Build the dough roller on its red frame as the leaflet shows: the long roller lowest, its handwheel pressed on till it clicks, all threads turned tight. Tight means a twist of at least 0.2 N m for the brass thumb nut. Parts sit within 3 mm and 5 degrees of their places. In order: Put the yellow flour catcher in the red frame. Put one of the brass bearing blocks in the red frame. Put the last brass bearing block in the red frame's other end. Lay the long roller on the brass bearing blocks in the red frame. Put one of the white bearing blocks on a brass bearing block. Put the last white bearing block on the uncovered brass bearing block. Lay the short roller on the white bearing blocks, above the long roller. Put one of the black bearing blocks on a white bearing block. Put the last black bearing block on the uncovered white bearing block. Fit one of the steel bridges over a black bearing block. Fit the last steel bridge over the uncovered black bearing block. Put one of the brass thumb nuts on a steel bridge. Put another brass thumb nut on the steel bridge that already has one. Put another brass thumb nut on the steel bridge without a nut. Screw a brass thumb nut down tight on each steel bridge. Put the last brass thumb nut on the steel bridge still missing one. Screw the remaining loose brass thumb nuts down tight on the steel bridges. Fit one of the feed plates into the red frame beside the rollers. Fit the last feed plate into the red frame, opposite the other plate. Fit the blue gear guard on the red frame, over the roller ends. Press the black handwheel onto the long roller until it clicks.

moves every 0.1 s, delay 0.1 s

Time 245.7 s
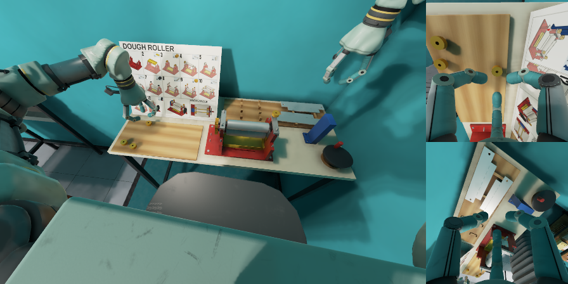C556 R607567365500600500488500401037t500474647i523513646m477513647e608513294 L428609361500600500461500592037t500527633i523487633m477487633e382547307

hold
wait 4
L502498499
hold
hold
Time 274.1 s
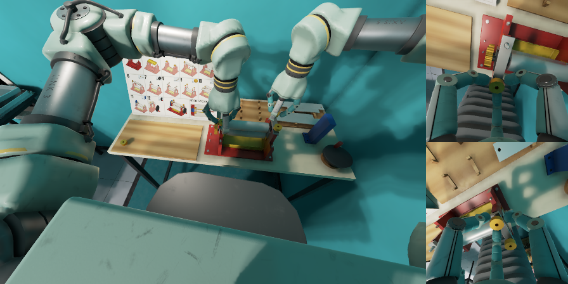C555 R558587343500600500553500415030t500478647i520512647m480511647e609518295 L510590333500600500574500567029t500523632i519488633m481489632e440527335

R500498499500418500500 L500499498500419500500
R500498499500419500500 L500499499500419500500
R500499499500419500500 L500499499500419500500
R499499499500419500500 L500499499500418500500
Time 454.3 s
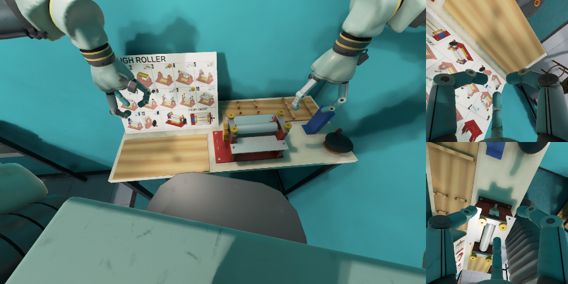C555 R578572340500600500487500401079t500452647i541524647m459524647e621517284 L438576337501600500487500401035t500526633i522487632m478487633e380516297

R524503510500464500500
R529504513500456500500
R531505514500452500500
R533505515501449500500
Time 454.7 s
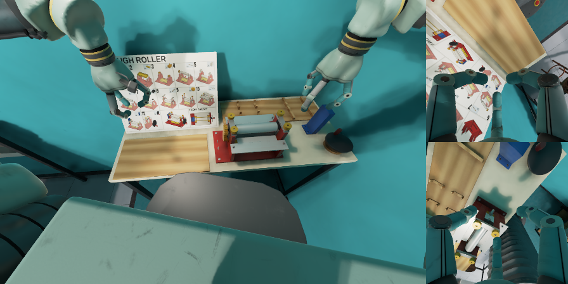C555 R585573343500600500520500402079t500452647i541524647m459524647e622517283 L438576337501600500487500401035t500526633i522487632m478487633e380516297

R533506515501448500500
R534506515501448500500
R533506515501448500500
R533506515500448499500
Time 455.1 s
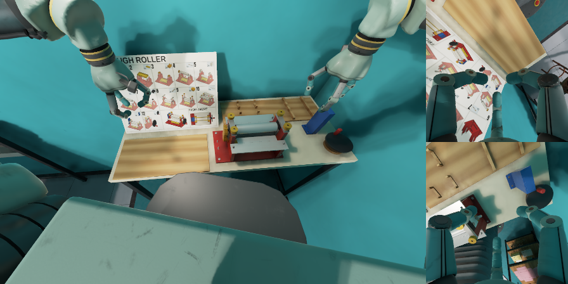C555 R595576348499600500568500427079t500452647i541524647m459524647e623517283 L438576337501600500487500401035t500526633i522487632m478487633e380516297

R532505515500448499500
R531505514500451499500
R528505513501455500500
R523508509501464500500
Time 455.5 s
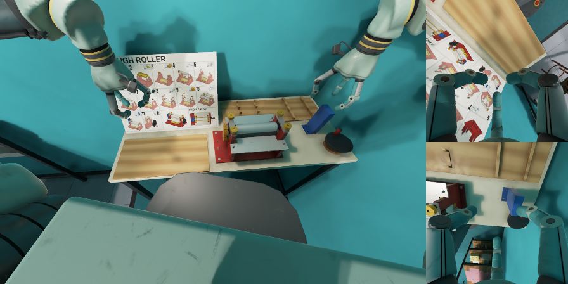C555 R605578353500600500596500473079t500452647i541524647m459524647e621518284 L438576337501600500487500401035t500526633i522487632m478487633e380516297

R517510506501473500500
R510511503
R505510501500492500500
R501507500
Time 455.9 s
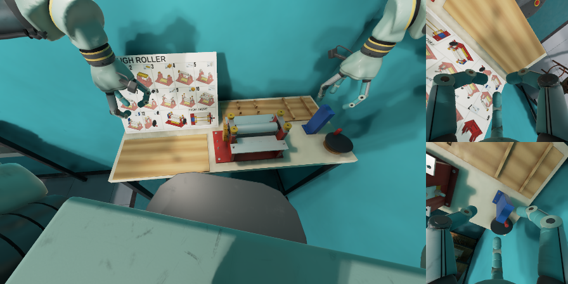C555 R611581356500600500600500507079t500452647i541524647m459524647e621520285 L438576337501600500487500401035t500526633i522487632m478487633e380516297

hold
hold
hold
hold
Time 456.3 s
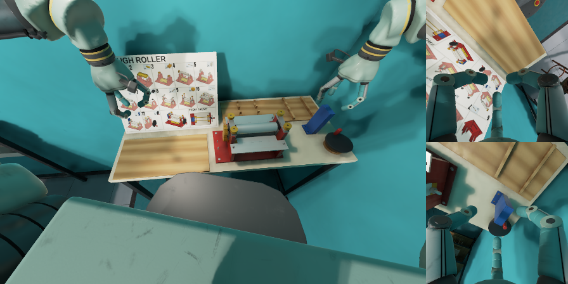C555 R611583356500600500600500510079t500452647i541524647m459524647e621521286 L438576337501600500487500401035t500526633i522487632m478487633e380516297

R499509498
R498519497
R498528497
R499530498
R500526498
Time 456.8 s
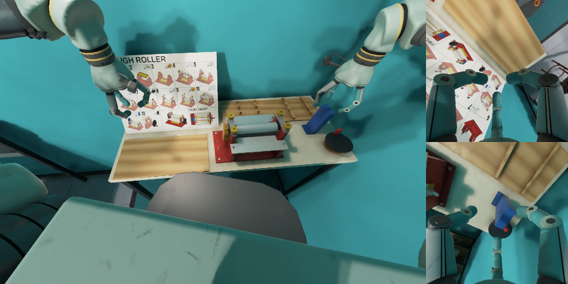C555 R611587356500600500600500510079t500452647i541524647m459524647e622523286 L438576337501600500487500401035t500526633i522487632m478487633e380516297

R500519499
R500511499
hold
hold
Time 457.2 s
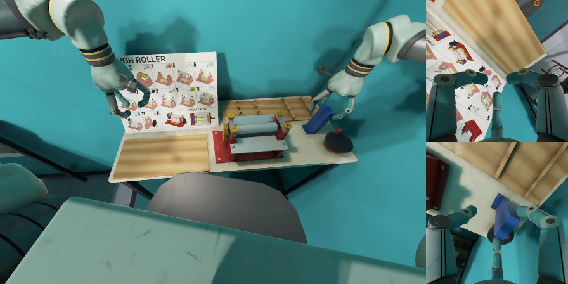C555 R611595356500600500600500509079t500452647i541524647m459524647e623527286 L438576337501600500487500401035t500526633i522487632m478487633e380516297

Rt500504500i496498500m504498500
Rt500505500i496497500m504497500
Rt500505500i496497500m504497500
Rt500505500i496497500m504497500
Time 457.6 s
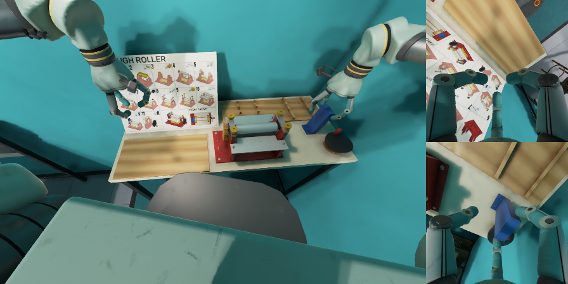C555 R611595356500600500600500509074t500455647i538522647m462522647e623528286 L438576337501600500487500401035t500526633i522487632m478487633e380516297

Rt500506500i496498500m505497500
Rt500506500i495498500m505497500
Rt500506500i499500500m501500500
Rt500506500
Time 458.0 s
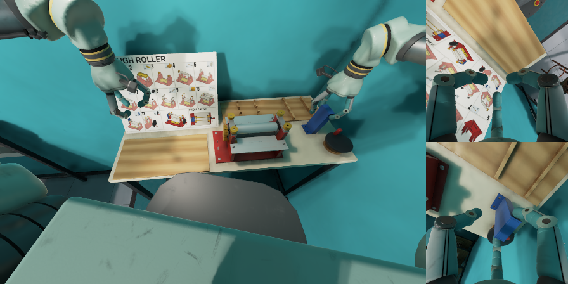C555 R611595356500600500600500509063t500462647i535520647m465519647e623528286 L438576337501600500487500401035t500526633i522487632m478487633e380516297

Rt500506500
Rt500506500
Rt500506500
Rt500506500
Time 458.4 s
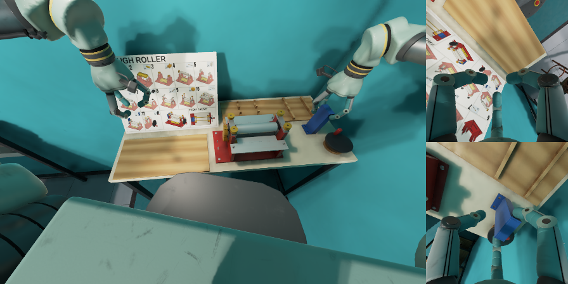C555 R611595356500600500600500509059t500469647i535520647m465520647e623528286 L438576337501600500487500401035t500526633i522487632m478487633e380516297

Rt500506500
Rt500506500
Rt500506500
Rt500506500
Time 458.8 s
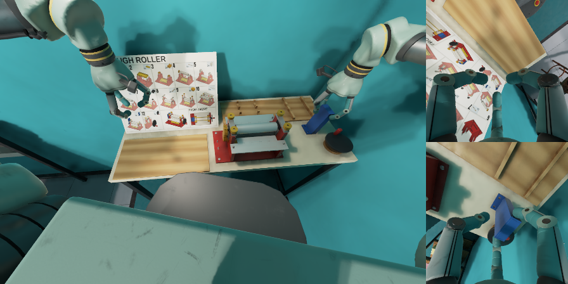C555 R611595356500600500600500509053t500477647i535520647m465520647e623528286 L438576337501600500487500401035t500526633i522487632m478487633e380516297

Rt500506500
Rt500506500
Rt500506500
Rt500506500
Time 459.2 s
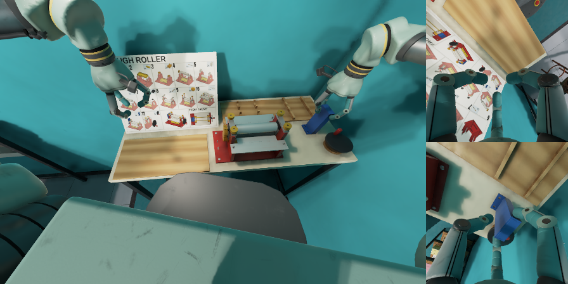C555 R611595356500600500600500509048t500485647i535520647m465520647e623528286 L438576337501600500487500401035t500526633i522487632m478487633e380516297

Rt500506500
Rt500506500
Rt500502498i498499499m503499499
Rt500504497i493496498m508496498
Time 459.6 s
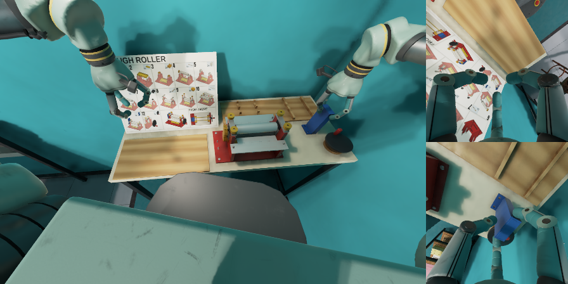C555 R611595356500600500600500509043t500493647i535520647m465520647e623528286 L438576337501600500487500401035t500526633i522487632m478487633e380516297

Rt500506496i488493497m513493497
Rt500508495i485492496m515492496
hold
Rt500503498
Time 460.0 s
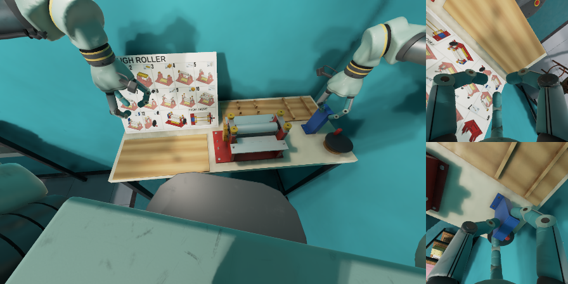C555 R611595356500600500600500509034t500499643i534516646m467515646e623528286 L438576337501600500487500401035t500526633i522487632m478487633e380516297

Rt500502499m515496496
hold
hold
hold
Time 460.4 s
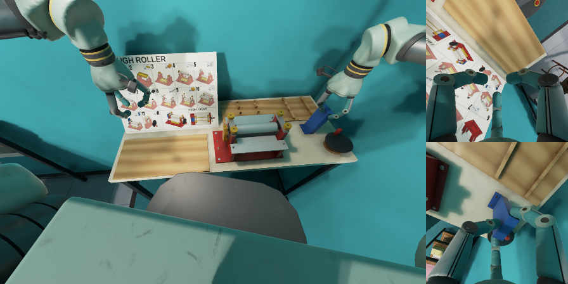C555 R611595356500600500600500509034t500499643i534515646m467515646e623528286 L438576337501600500487500401035t500526633i522487632m478487633e380516297

R498487498i485497496
R494474497500500499500
R482457495
R470446492
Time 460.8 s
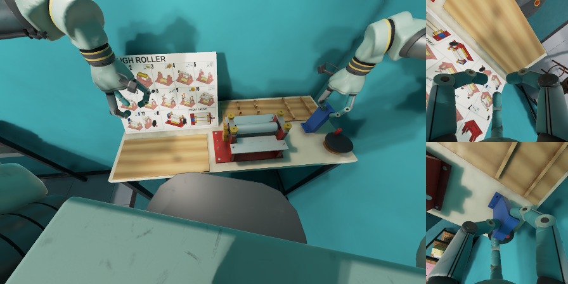C555 R610591356500600500600500509034t500499643i534515646m467515646e623526286 L438576337501600500487500401035t500526633i522487632m478487633e380516296

R458437489501500498500
R451432488
R445432487501500498500
R441435486500500498500
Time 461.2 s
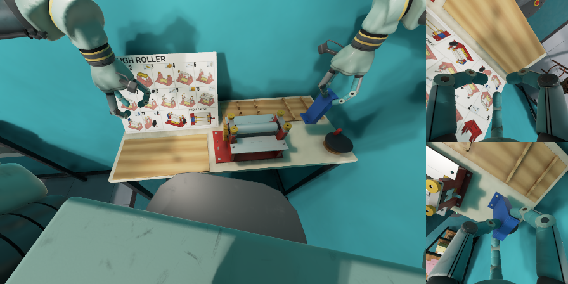C555 R598573353502600501600498510034t500499643i534515646m467515646e619516285 L438576337501600500487500401035t500526633i522487632m478487633e380516297

R433445484
R427456482500500498500
R420472481500500498500
R416484480
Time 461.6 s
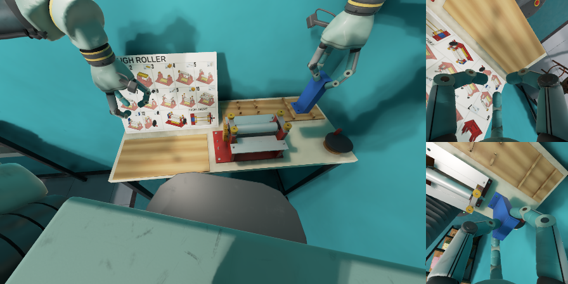C555 R577556349504600501599496510034t500499643i534515646m467515646e611504286 L438576337501600500487500401035t500526633i522487632m478487633e380516297

R414493480500499498500
R414497479
R414499479500499499500
R414499479500500499500m515497496
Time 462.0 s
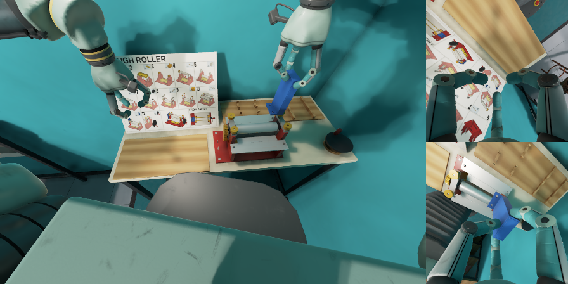C555 R550553343506600501599494510034t500499643i534515646m467515646e599499292 L438576337501600500487500401035t500526633i522487632m478487633e380516297

R413499479500500499500
R414499479501500499500
R417502480501500499500
R424506481501500499500t500502499i485498497
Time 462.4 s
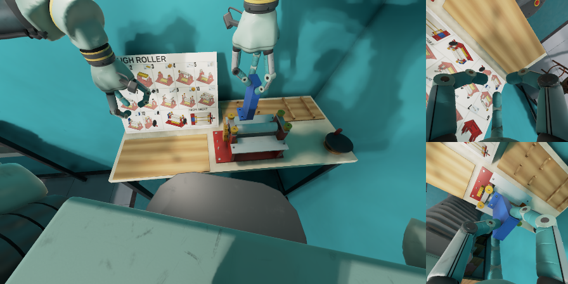C555 R523554337508600502599492510034t500499643i534515646m467515646e581496299 L438576337501600500487500401035t500526633i522487632m478487633e380516297

R442519485500500499500
R462531489
R483543494
R498549497
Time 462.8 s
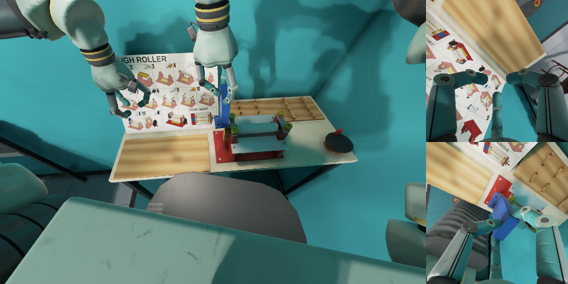C555 R505560333510599502599490510034t500499643i534516646m467515646e566498304 L439576337501600500487500401035t500526633i522487632m478487633e381516297

R506551499
R509551499
R509548499
R508543499
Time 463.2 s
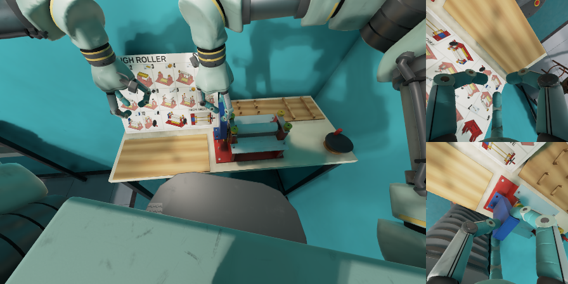C555 R506576333509600502599490510034t500499643i534516646m467515646e566507309 L438576337501600500487500401035t500526633i522487632m478487633e380516297

R506533499
R504522499
R503511498
hold
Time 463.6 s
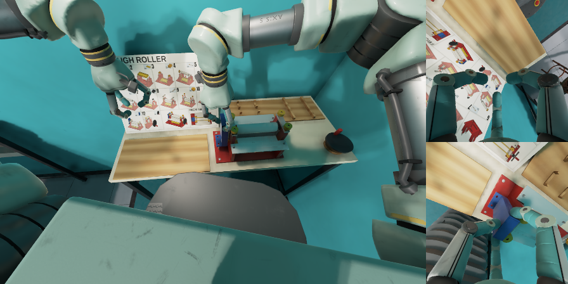C555 R508587333509600502599490510034t500499643i534516646m467515646e568514311 L438576337501600500487500401035t500526633i522487632m478487633e380516297

Ri484497496
R501499499
hold
Rm516498496
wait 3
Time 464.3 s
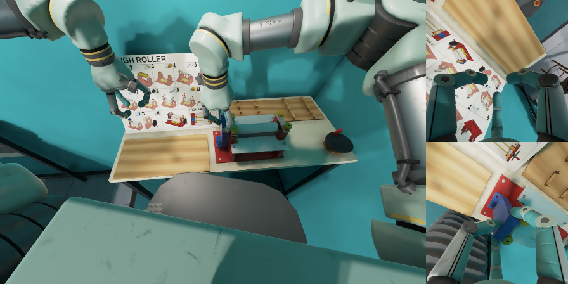C555 R508587333509600502599490510034t500499643i534516646m467516646e569515312 L438576337501600500487500401035t500526633i522487632m478487633e380516297

Rt500501499
R502498498
hold
hold
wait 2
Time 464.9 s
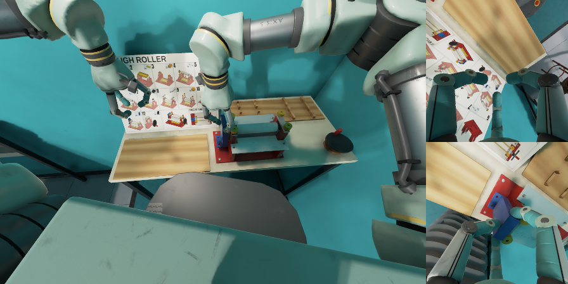C555 R508587333509600502599490510034t500499643i534516646m467515646e569515312 L438576337501600500487500401035t500526633i522487632m478487633e380516297

R501500498
R502502498501500501500
R503504497
R503505498
R502505498
